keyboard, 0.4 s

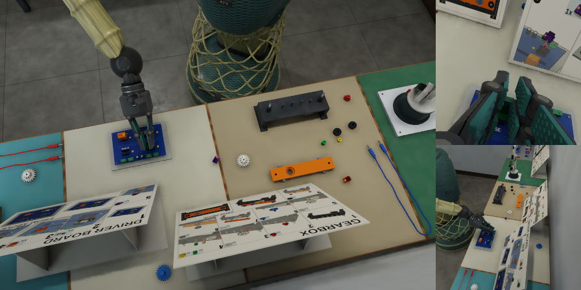R -205 850 328, 17 62 -76, -98 1 -21, 12. Base. Camera 924, 1 94 35, 100 -1 0

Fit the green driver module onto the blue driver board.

> a1 f8 x12
